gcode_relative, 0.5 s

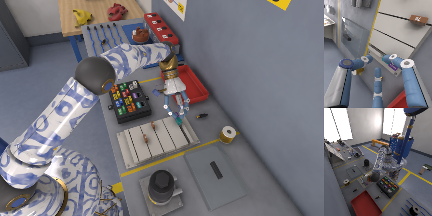R 552 253 80, 19 -63 -76, 0 77 -64, 30, tips 0 -23 146, 20 11 147, -20 11 146. Camera 384 -188 677, 13 62 -77, 99 -14 5

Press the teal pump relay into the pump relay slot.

G91 G1 X-0.6 Y3.9 Z-0.2 A-5.5 B6.2 C7.8 S29.2
